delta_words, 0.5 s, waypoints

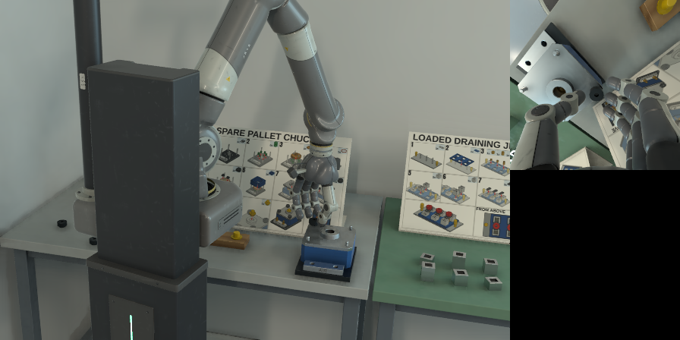R 185 718 1651, -1 100 2, -53 -3 85, 34, tips 0 -29 176, 30 28 178, 0 28 178, -30 27 178. Base. Camera 1575, 1 34 94, 100 -3 0

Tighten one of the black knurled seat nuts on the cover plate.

R right 1 down 2 away 3 ccw 65 open 1t500500500i500500500m500500500r500500500 B500500500
